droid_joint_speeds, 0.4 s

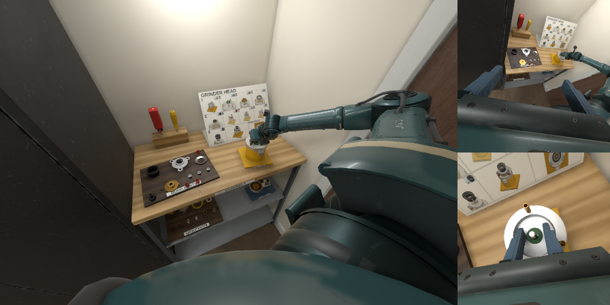R joints 95 83 -121 100 -134 44 70, 480 -533 114, 54 -29 -79, -47 -88 0, 33. L joints 114 64 -40 121 -60 91 44, 295 182 587, 54 -59 -60, -60 -77 21, 110. Torso joints 489. Base. Head -38 42. Camera 95 -52 573, 58 -46 -67, -62 -78 0

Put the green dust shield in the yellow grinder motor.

[0.04, 0.04, 0.03, 0.04, 0.04, 0.06, -0.06, 0.60, 0.00, 0.00, 0.00, 0.00, 0.00, 0.00, 0.00, 0.00, 0.000, 0.000, 0.000, 0.000, 0.00, 0.00]
